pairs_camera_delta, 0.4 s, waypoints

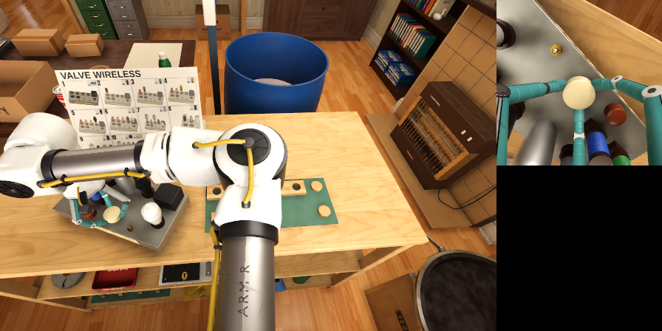R -373 132 637, -6 60 79, -100 -4 -5, 37, tips 0 -25 198, 21 12 198, -21 12 199. Base. Camera 674, 4 -60 -80

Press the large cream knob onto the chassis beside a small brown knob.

position x=+1 y=-3 z=-4 rotation rx=-0.4 ry=+0.1 rz=-0.2 grip=-15 thumb thumb_x=+0 thumb_y=+18 thumb_z=-5 index index_x=-25 index_y=-14 index_z=-9 middle middle_x=+24 middle_y=-14 middle_z=-9 | base forward=+0 left=+0 turn_left=+0.0
